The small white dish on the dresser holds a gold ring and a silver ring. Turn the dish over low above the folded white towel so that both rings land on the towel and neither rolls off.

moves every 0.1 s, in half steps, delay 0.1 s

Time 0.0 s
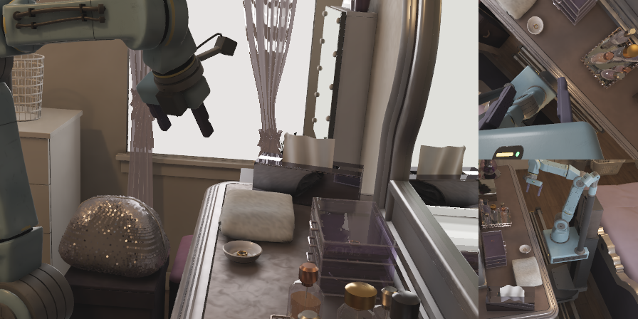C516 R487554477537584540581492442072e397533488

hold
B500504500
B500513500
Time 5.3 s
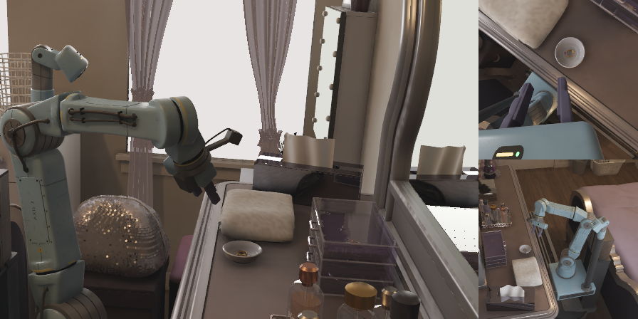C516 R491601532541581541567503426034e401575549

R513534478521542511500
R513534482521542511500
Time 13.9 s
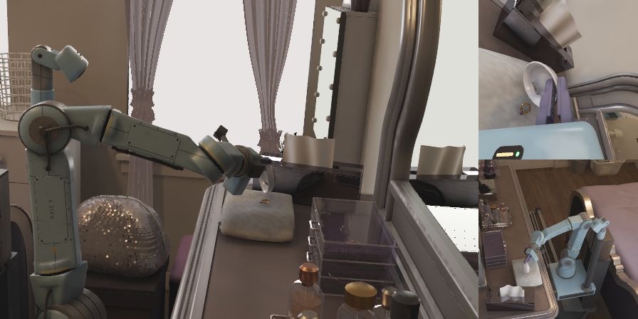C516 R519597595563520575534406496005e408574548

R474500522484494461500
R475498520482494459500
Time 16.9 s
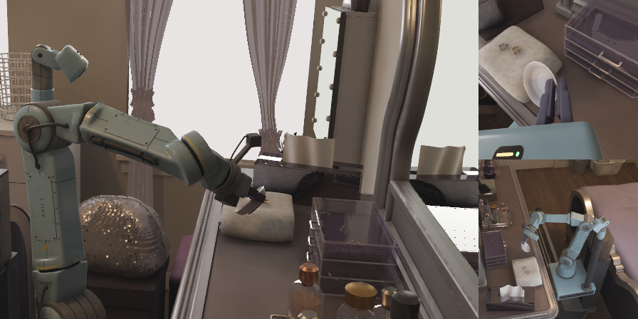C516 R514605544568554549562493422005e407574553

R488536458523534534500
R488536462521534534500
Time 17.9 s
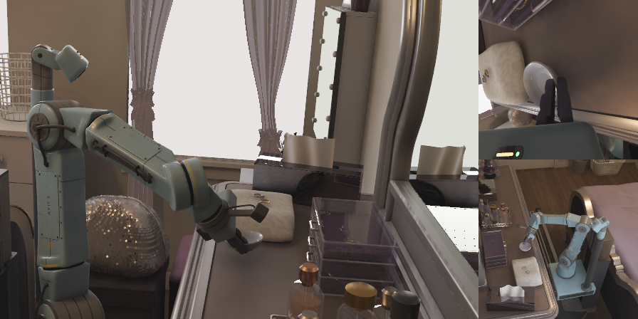C516 R507624530557574536497546411005e411574556

R498524498502504502500
R500520500
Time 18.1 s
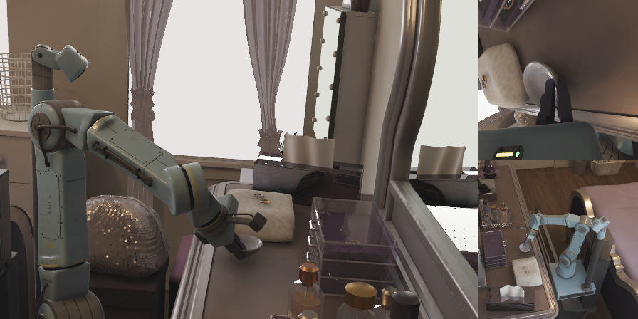C516 R507627530556575535491548413005e412574556

R500512500
R500506500
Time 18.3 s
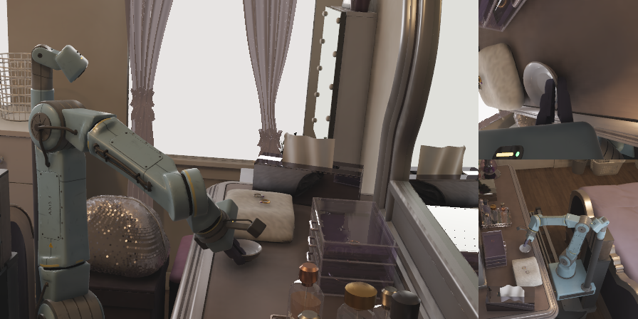C516 R507629530556575535490548413005e412574555

hold
hold
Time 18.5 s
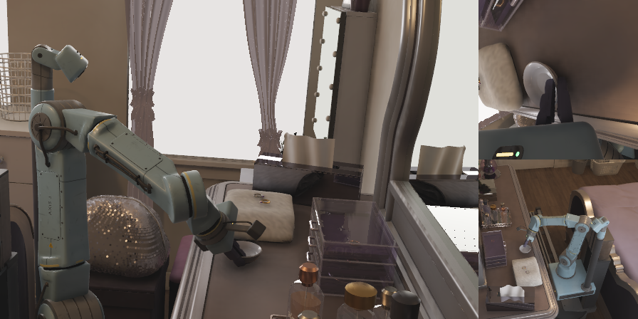C516 R507630530556575535490548413005e412574555

R500502500498500500518
hold
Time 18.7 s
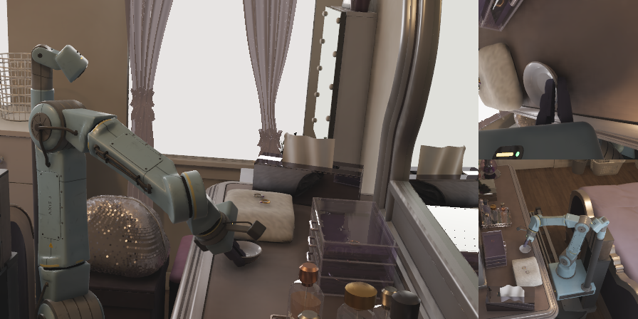C516 R507630530556575536490548413005e412574555

hold
hold
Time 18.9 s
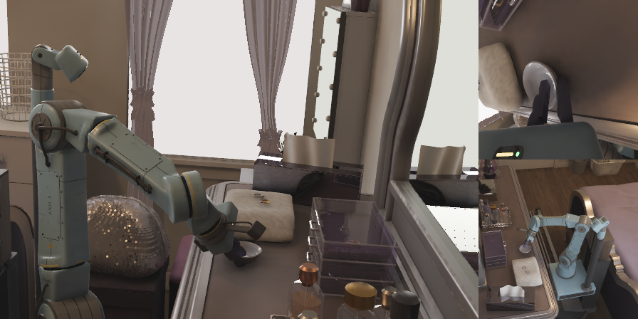C516 R507630530556575535490548413019e412574555

R496494497
R487484490
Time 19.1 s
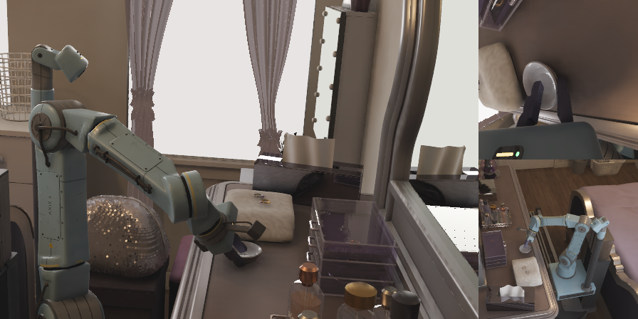C516 R506630530556575535490548413024e412574555

R477466480
R467444475
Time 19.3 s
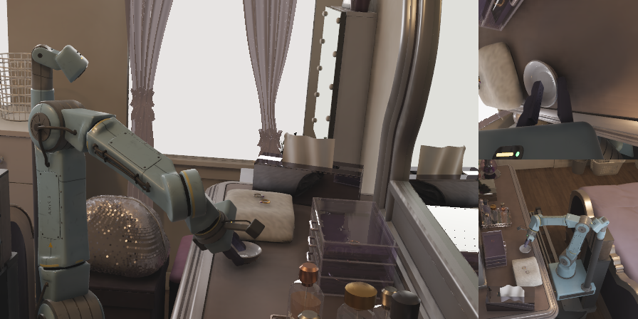C516 R505629529556575535490548413024e412574556

R461426474
R461412476
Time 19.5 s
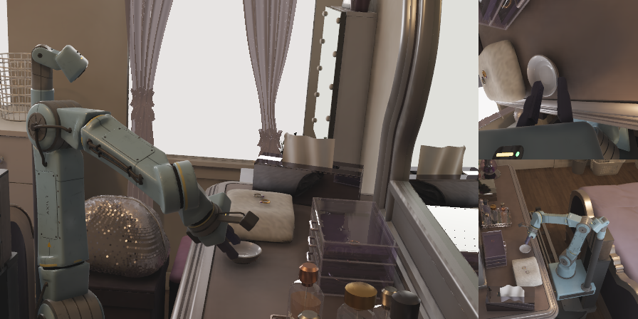C516 R502623526556575535491548413024e410575557

R468414481
R479430489
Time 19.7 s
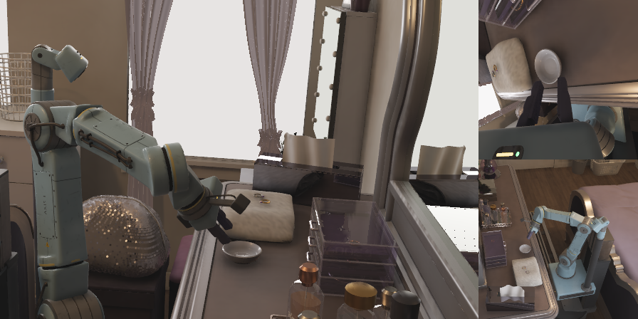C516 R497613523556575535491548413024e408575559

R489458494
R496484497
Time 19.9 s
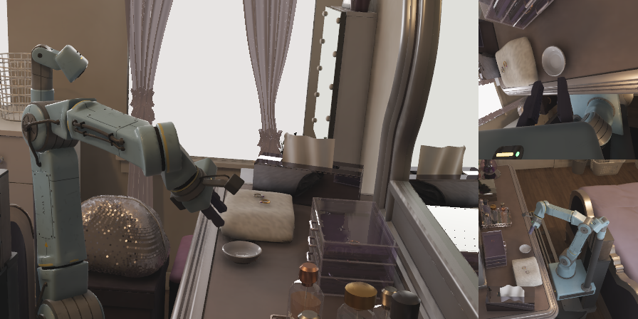C516 R495605522556575535490547413024e407575559

hold
hold
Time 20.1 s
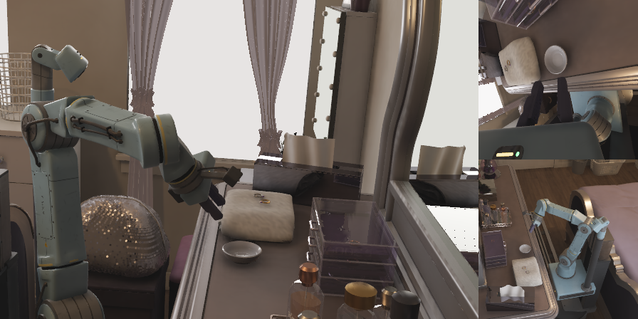C516 R494603522556575535490548413024e407575558

hold
R500500500
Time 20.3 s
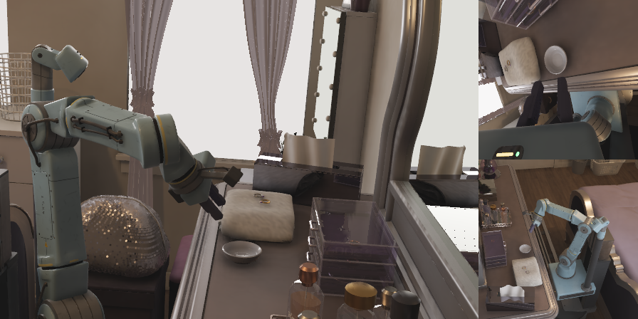C516 R494603522556575535490548413024e407575558

hold
hold
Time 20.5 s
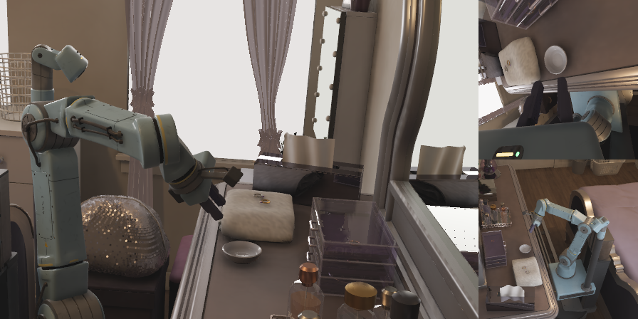C516 R494603522556575535490548413024e407575558

hold
hold
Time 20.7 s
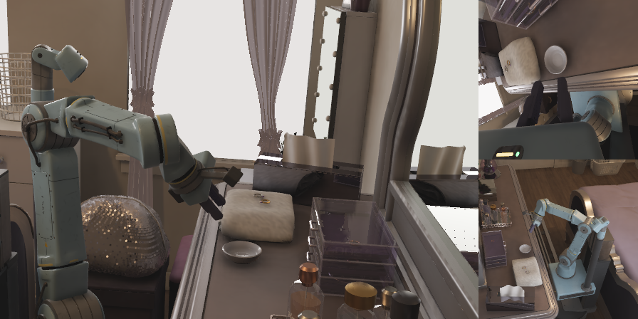C516 R494603522556575535490548413024e407575558

hold
hold
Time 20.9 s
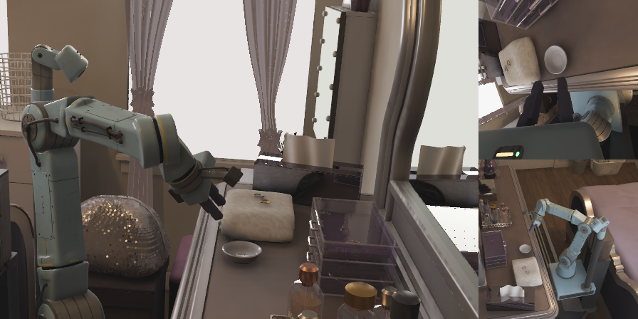C516 R494603522556575535490548413024e407575558

done
